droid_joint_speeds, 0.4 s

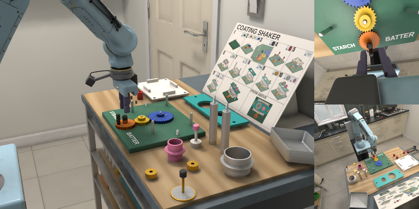R joints 5 26 19 113 -25 50 8, 503 75 956, -1 0 -100, 0 -100 0, 26. Torso joints 500. Camera 201 -891 1367, 36 85 -38, 92 -40 -2

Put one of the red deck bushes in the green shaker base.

[0.00, -0.01, 0.00, 0.00, 0.00, 0.01, 0.00, 0.64, 0.088]
